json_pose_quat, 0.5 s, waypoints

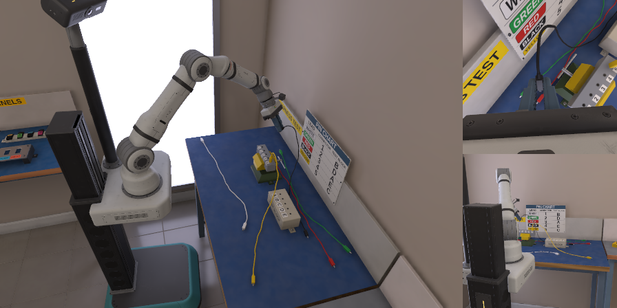R 693 208 198, 42 -38 -83, -66 -75 1, 10. Base. Camera 274 -946 1047, 12 75 -64, 99 -15 2
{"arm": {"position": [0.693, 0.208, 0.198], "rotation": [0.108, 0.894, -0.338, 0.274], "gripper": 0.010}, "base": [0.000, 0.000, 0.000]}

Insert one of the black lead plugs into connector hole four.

{"arm": {"position": [0.631, 0.125, 0.194], "rotation": [0.176, 0.819, -0.296, 0.460], "gripper": 0.000}}
